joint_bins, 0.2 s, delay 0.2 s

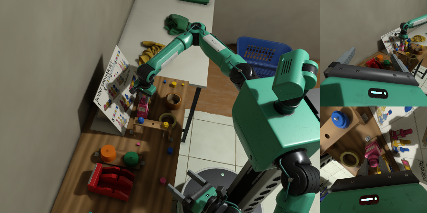R joints 54 78 -65 113 -101 83 -10, 476 -451 150, 0 0 -100, 69 -72 0, 30. L joints 25 35 -1 136 -101 63 -29, 497 152 444, 52 -85 -13, -82 -44 -38, 110. Torso joints 720. Camera 766 530 1426, -23 -57 -79, -96 25 9

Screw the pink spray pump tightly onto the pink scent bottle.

125 128 132 127 129 128 205 47 128 128 128 128 128 128 128 255 128
